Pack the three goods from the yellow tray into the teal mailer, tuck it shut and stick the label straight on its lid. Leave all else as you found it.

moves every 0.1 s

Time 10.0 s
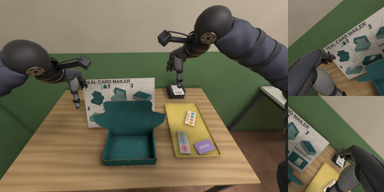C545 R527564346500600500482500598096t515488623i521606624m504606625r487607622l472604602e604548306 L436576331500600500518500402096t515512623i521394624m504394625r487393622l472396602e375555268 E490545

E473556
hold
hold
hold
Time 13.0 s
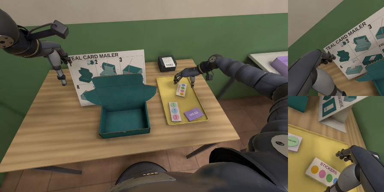C554 R564642374500600500406500534094t515493624i521601626m504602625r488602622l472601604e614573298 L429572328500600500525500403096t515512623i521394624m504394625r487393622l472396602e372552260 E485554

R500522502500500499500t500505500i500494500m500495500r500495500l500497502
R500517501t500505500i500497500m500495500r500495500
R500507500m500499500l501496502
R500505500t500511501i500495500m500497500
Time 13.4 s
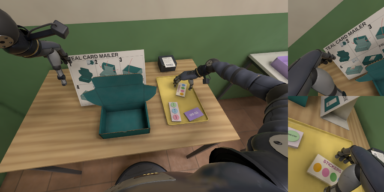C554 R564649374501600500406500533080t515500624i521595626m504594625r488594622l472596607e612576298 L429572328500600500525500403096t515512623i521394624m504394625r487393622l472396602e372552260 E485554

R500510499t500503500i500501500m500499500
R500513499t500509500i500497500m500497500
R500512500t500496500i500500499m500499500
R500507500
